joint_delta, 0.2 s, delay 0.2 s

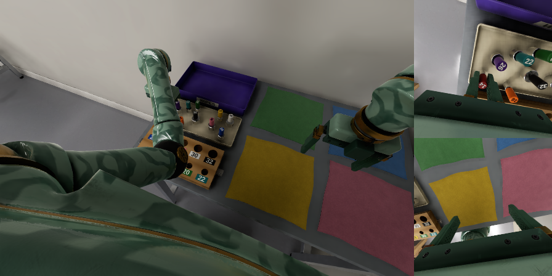R joints 115 40 -122 118 -108 79 -129, 412 -181 182, 0 0 -100, -1 -100 0, 110. L joints 39 -15 38 90 96 137 90, 473 342 45, -1 0 -100, 0 -100 0, 17. Torso joints 357. Base. Camera 122 26 578, 48 20 -86, 39 -92 0

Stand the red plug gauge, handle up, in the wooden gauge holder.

R499500500500500500501500 L463553424499541560520497 B500500500
